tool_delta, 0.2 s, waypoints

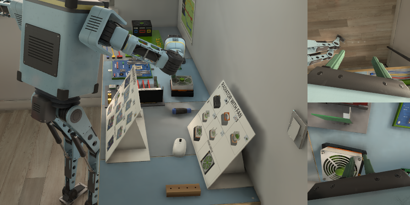R 128 945 1843, 0 100 0, -44 0 90, 26. L -625 758 2076, -1 100 1, 20 -1 98, 82. Base. Camera 1021, 1 53 85, 100 -2 0

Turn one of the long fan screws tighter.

R504487497500500447499 L499500500500500500500 B500500500
